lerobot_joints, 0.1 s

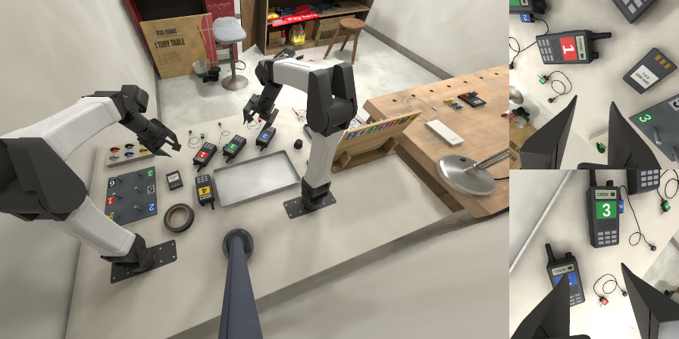R joints 5 15 94 59 75 48, 409 -190 908, 18 28 -94, 63 70 32, 75. L joints 19 12 95 57 85 51, 389 135 910, 22 -17 -96, -50 83 -26, 48. Camera -95 -22 1430, 49 -17 -85, -33 -94 0
{"right_j1.pos": 5.5, "right_j2.pos": 14.8, "right_j3.pos": 93.9, "right_j4.pos": 59.3, "right_j5.pos": 75.0, "right_j6.pos": 48.4, "right_grip.pos": 100, "left_j1.pos": 19.0, "left_j2.pos": 12.0, "left_j3.pos": 95.1, "left_j4.pos": 57.3, "left_j5.pos": 84.9, "left_j6.pos": 51.4, "left_grip.pos": 64}

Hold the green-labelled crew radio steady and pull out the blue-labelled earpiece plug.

{"right_j1.pos": 8.6, "right_j2.pos": 24.2, "right_j3.pos": 84.9, "right_j4.pos": 63.0, "right_j5.pos": 72.4, "right_j6.pos": 54.0, "right_grip.pos": 100, "left_j1.pos": 23.8, "left_j2.pos": 18.6, "left_j3.pos": 87.9, "left_j4.pos": 58.5, "left_j5.pos": 84.4, "left_j6.pos": 57.2, "left_grip.pos": 64}
